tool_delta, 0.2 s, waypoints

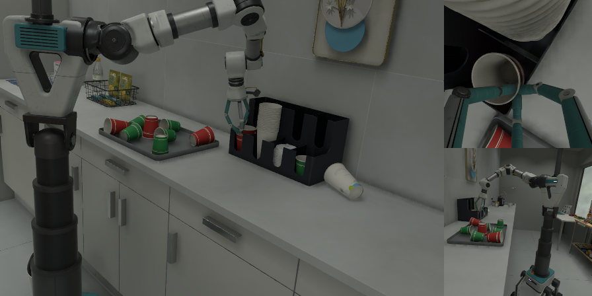R 109 474 1697, 15 97 20, -72 25 -65, 1, tips 0 -9 199, 4 3 198, -7 3 198. Base. Camera 1486, 2 31 95, 100 -8 0

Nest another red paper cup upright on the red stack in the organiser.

R500502501500500500501t500500500i501500500m500500500 B500500500
